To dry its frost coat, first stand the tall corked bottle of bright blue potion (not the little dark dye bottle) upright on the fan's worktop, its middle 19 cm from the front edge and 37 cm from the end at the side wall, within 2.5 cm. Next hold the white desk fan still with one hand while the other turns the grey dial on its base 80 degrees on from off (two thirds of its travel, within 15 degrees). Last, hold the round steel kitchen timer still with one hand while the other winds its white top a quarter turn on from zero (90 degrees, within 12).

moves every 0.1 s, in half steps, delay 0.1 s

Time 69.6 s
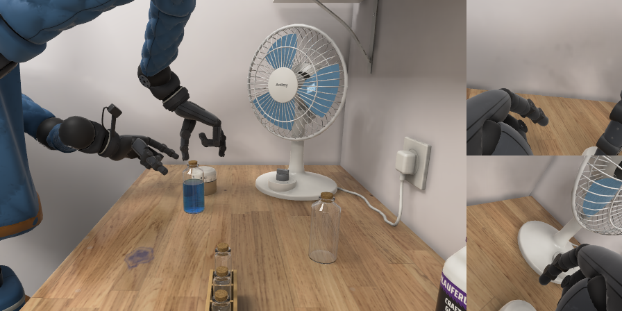C514 R483550456503600501598497520050t517501623i528591625m506544575r487540567e474458389 L458558460582557498496501400059t516505623i528403625m506457575r487460567e371545495

R497516500
R497534500
R497538500
R498530501
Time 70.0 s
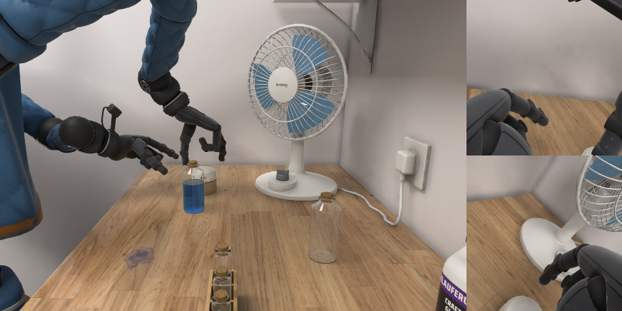C514 R483554456502600501598498520050t517501623i528591625m506544575r487540567e475460390 L458558460582557497496501400059t516505623i528403625m506457575r487460567e371545495

R497524500
R497520500
R497518500
R497512500
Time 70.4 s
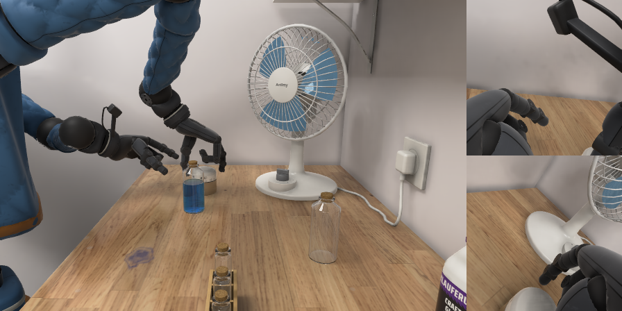C514 R483561456502600501598497520050t517501623i528591625m506544575r487540567e477464393 L458558460582557498496501400059t516505623i528403625m506457575r487460567e371545495

hold
R497498500
hold
hold
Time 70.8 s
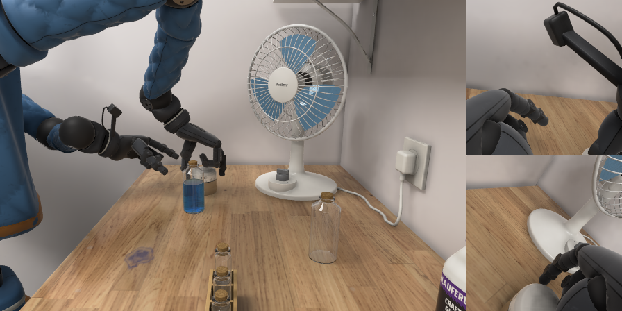C514 R483563456502600501598497520050t517501623i528591625m506544575r487540567e477465394 L458558460582557497496501400059t516505623i528403625m506457575r487460567e371545495

Rt500504500i499495500
Rt500505500i499494500
Rt500505500i499494500
Rt500505500i499494500
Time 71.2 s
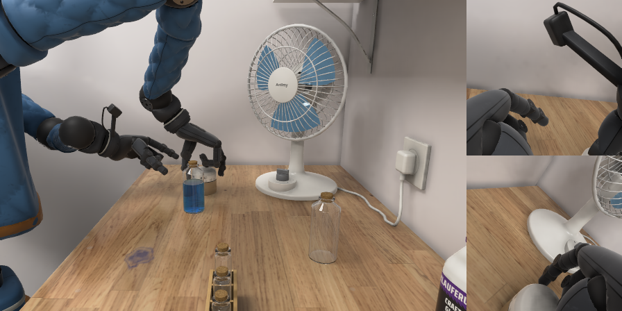C514 R483563456502600501598497520045t517504623i527587625m506544575r487540567e477465394 L458558460582557497496501400059t516505623i528403625m506457575r487460567e371545495

Rt500504500i499494500
Rt500499500i499495500
Rt500501500i500498500
Rt500510500i499490499m500500498r500500498
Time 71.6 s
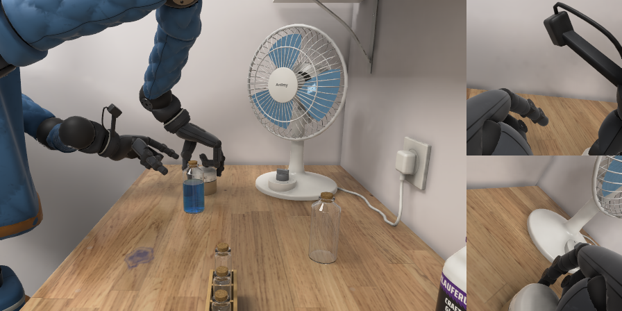C514 R483563456502600501598497520040t517507623i527582625m506544575r487540567e477465394 L458558460582557497496501400059t516505623i528403625m506457575r487460567e371545495

Rt501520499i499483498m500500497r500500497
Rt502522498i499480497m500500497
Rm500500497r500500497
Rt503523498i498479496m500500497r500500497
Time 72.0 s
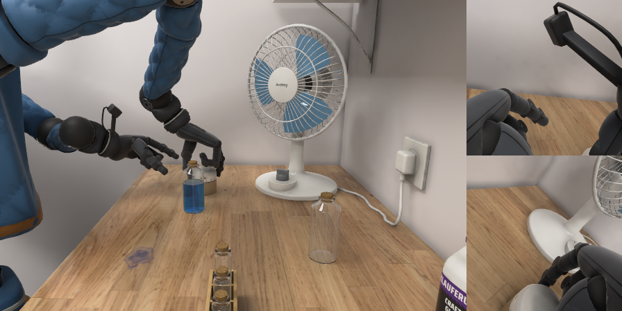C514 R483563456502600501598497520037t515508623i527580625m506544572r487540564e477465394 L458558460582557498496501400059t516505623i528403625m506457575r487460567e371545495

Rt503522498m500500497r500500497
Rm500500497r500500497
hold
Rm500500497r500501497
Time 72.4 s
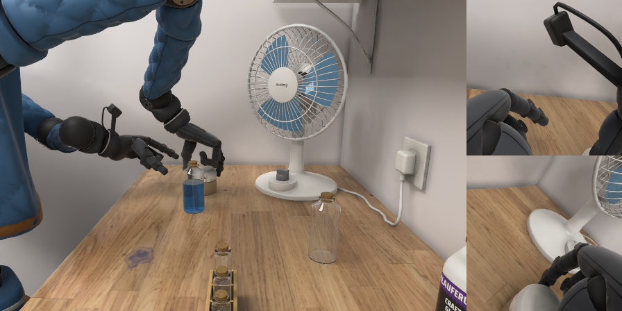C514 R483563456502600501598497520037t515509624i527580625m506544568r487541561e477465394 L458558460582557497496501400059t516505623i528403625m506457575r487460567e371545495

hold
Rm500500497r500501498
R500490497
R505480494500502500500
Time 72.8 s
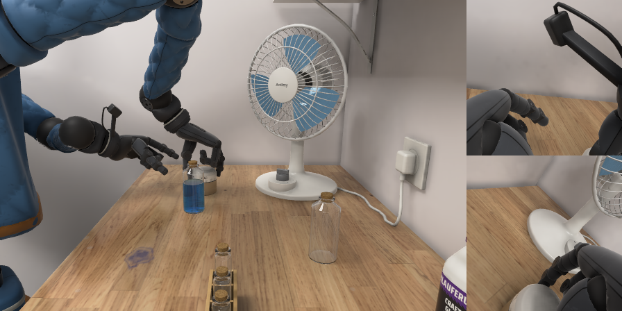C514 R483563456502600501598497520037t515509624i527580625m506544565r487542558e477465394 L458558460582557497496501400059t516505623i528403625m506457575r487460567e371545495

R523470481500510500500t504522498m500501499r500501499
R543466464500520500500
R559466445500528500500
R564470429499534498500
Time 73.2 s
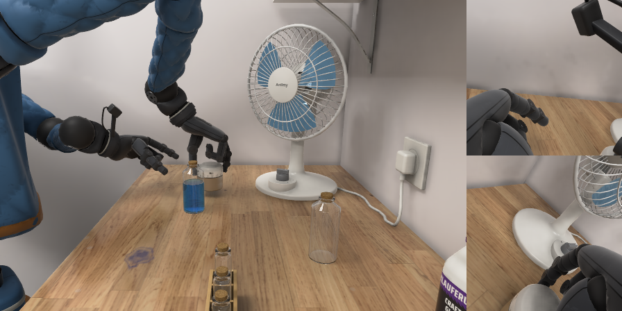C514 R488558451502600501599498513037t516509624i527580625m506545564r486543557e477463387 L458558460582557497496501400059t516505623i528403625m506457575r487460567e371545495

R562478418499538498500
R557484412500538500500
R551488406500538500500
R543490402499538498500
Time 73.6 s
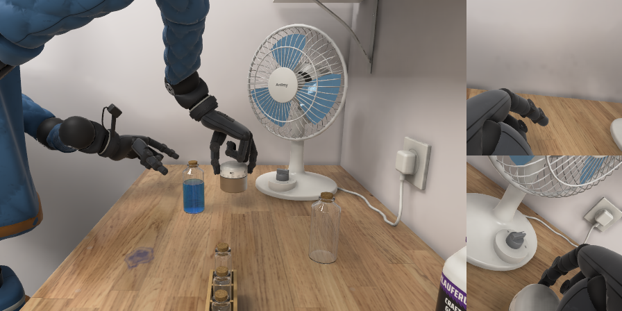C514 R502554434502600500599498485037t516509624i527580625m506545563r486543557e475463372 L458558460582557497496501400059t516505623i528403625m506457575r487460567e371545495

R536492400499538498500
R532496398499538498500
R525500395499538498500
R520502394499536498500
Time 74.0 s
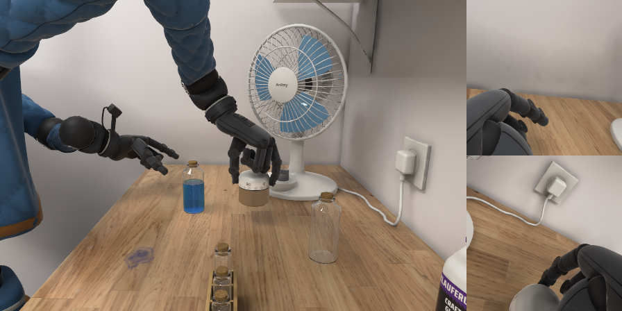C514 R511553412502600500591498458037t516509624i527580625m506545563r486543557e472469355 L458558460582557497496501400059t516505623i528403625m506457575r487460567e371545495

R512504415499528498500
R504504440499520498500
R502500454497516500500
R503500456497514500500e481558464
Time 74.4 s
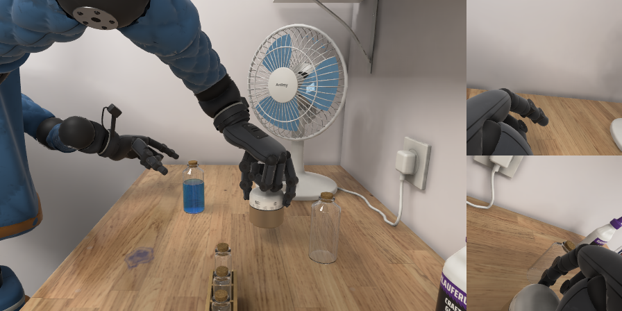C514 R515555394502600499580498439037t516509624i527580625m506545563r486543557e467480341 L458558460582557497496501400059t516505623i528403625m506457575r487460567e371545495

R503502456499514498500e472610458
R498510450500516500500e463642465
R496518436500520500500e456614470
R495520435499520498500
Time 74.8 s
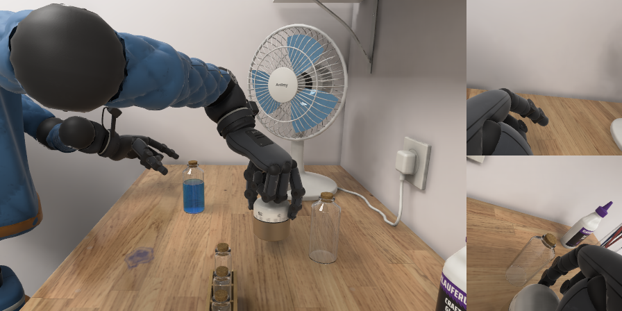C514 R516557384502600499572498431037t516509624i527580625m506545563r486543557e460502332 L458558460582557497496501400059t516505623i528403625m506457575r487460567e371545495

R496514456499514498500
R496508478499506498500
R496508491
R496506495499502498500
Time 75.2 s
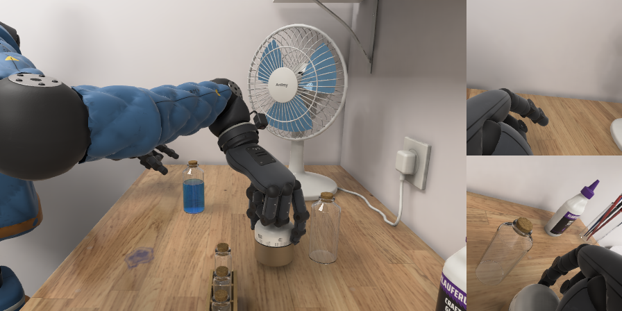C514 R515561374502600498564498424037t516509624i527580625m506545563r486543557e454513329 L458558460582557497496501400059t516505623i528403625m506457575r487460567e371546495

hold
R497498500500500500500
hold
hold
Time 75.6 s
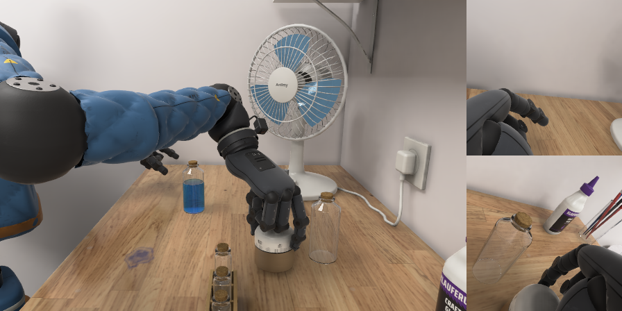C514 R515563373502600498564497423037t516509624i527580625m506545563r486543557e453513329 L458558460582557497496501400059t516505623i528403625m506457575r487460567e371546495

hold
Rt503515499i499486498
R496496501t501503500i500497500
R497498500t500499500i500501500
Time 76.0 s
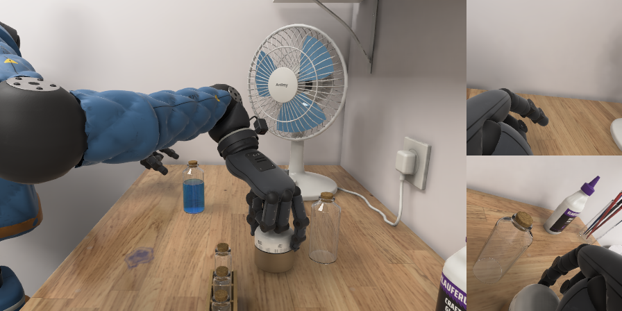C514 R515563373502600498564497423038t516509624i527580625m506545563r486543557e453513329 L458558460582557497496501400059t516505623i528403625m506457575r487460567e371546495

Rt499499500i500501500
R497496500t500498500i500502500
Rt500498500i500502500
Rt501494500i501508500m500499503r500499502
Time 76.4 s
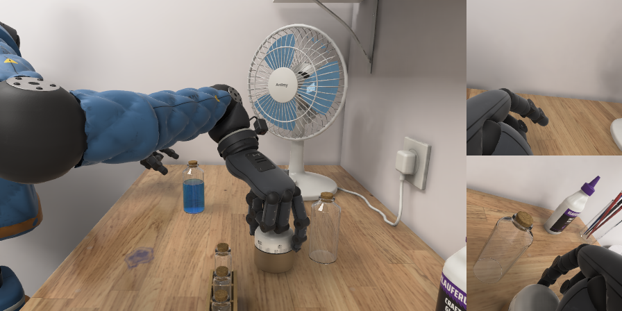C514 R515563373502600498564497423041t516506624i527582625m506545563r486543557e453513329 L458558460582557497496501400059t516505623i528403625m506457575r487460567e371546495

Rt501492500i501510500m500499507r500498506
Rt501495500m500498507r500497507
Rm500500506r500499506
Rt500501500m500500505r500500504
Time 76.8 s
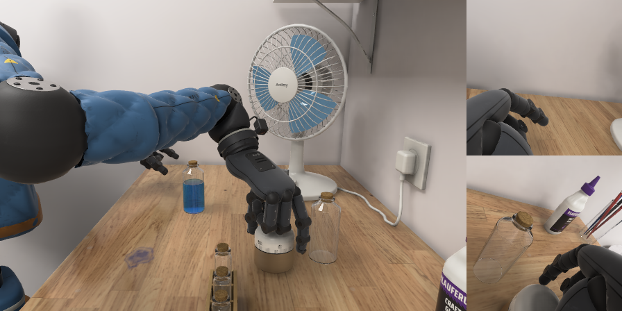C514 R515563373502600498564497423052t517499624i528592625m506543569r487540562e453513329 L458558460582557498496501400059t516505623i528403625m506457575r487460567e371546495

Rr500500503
Rr500500502
hold
R497492500
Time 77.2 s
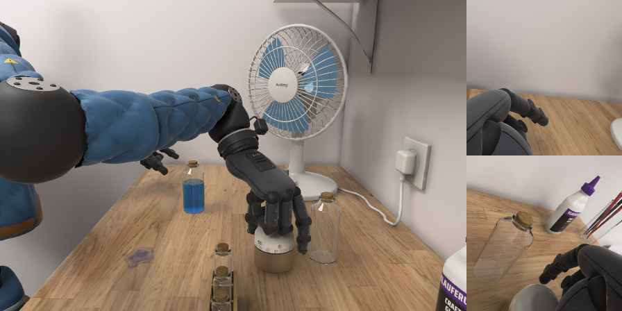C514 R515563373502600498564497423052t517500624i528593625m506543574r487540566e453513329 L458558460582557497496501400059t516505623i528403625m506457575r487460567e371546495

R496474501
R496454501
R493438500
R487428502e506484501
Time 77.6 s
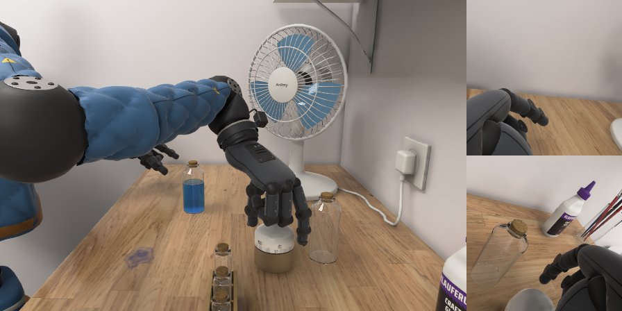C514 R515558374502600498564497423052t517500624i528593625m506543574r487540567e454513329 L458558460582557497496501400059t516505623i528403625m506457575r487460567e371546495

R479426505e509468499
R476432508e510458497
R477448506e508452494
R482462506e505456494
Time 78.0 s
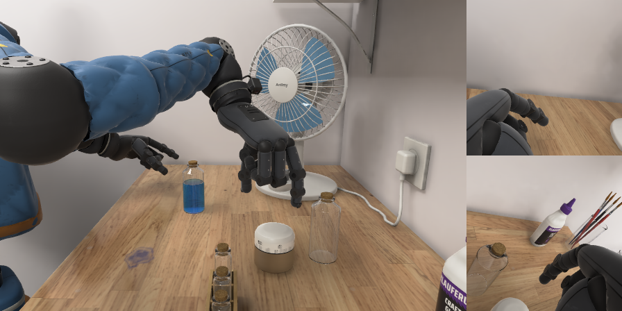C514 R512543375502600498564497423052t517500624i528593625m506543574r487540567e455508328 L458558460582557497496501400059t516505623i528403625m506457575r487460567e371545495

hold
R496492501
R497496500
hold
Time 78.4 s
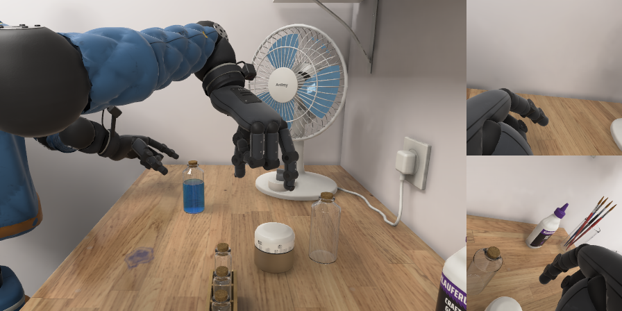C514 R510539375502600498564497423052t517500624i528593625m506543574r487540567e455503327 L458558460582557498496501400059t516505623i528403625m506457575r487460567e371546495

hold
hold
hold
hold
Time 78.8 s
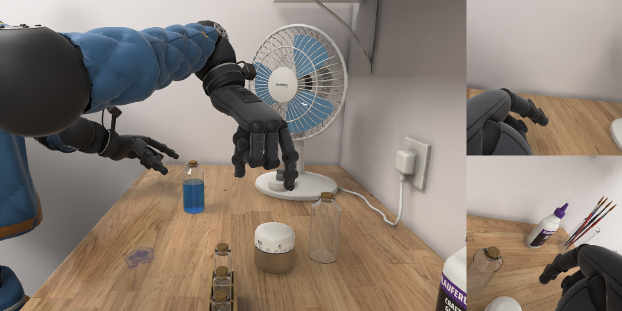C514 R510539375502600498564497423052t517500624i528593625m506543574r487540567e455503327 L458558460582557497496501400059t516505623i528403625m506457575r487460567e371546495

hold
hold
hold
hold
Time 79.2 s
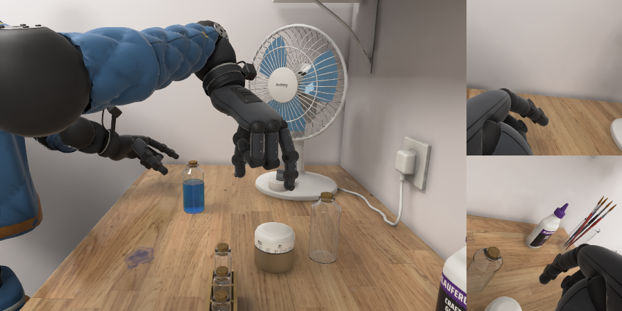C514 R510539375502600498564497423052t517500624i528593625m506543574r487540567e455503327 L458558460582557497496501400059t516505623i528403625m506457575r487460567e371546495

hold
hold
hold
hold
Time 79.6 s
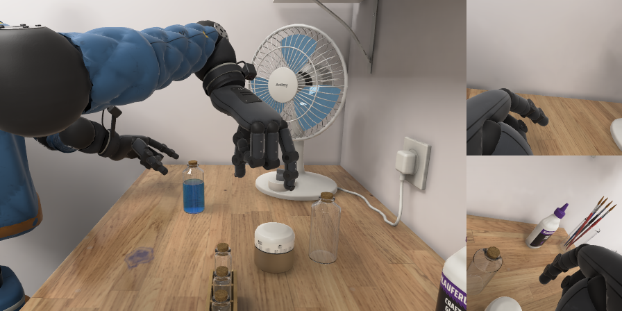C514 R510539375502600498564497423052t517500624i528593625m506543574r487540567e455503327 L458558460582557497496501400059t516505623i528403625m506457575r487460567e371546495

hold
hold
hold
hold
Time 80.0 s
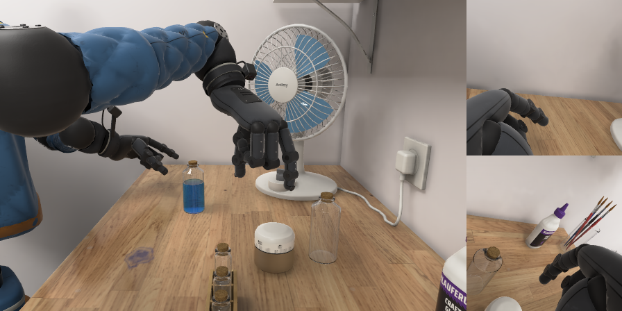C514 R510539375502600498564497423052t517500624i528593625m506543574r487540567e455503327 L458558460582557497496501400059t516505623i528403625m506457575r487460567e371546495

done
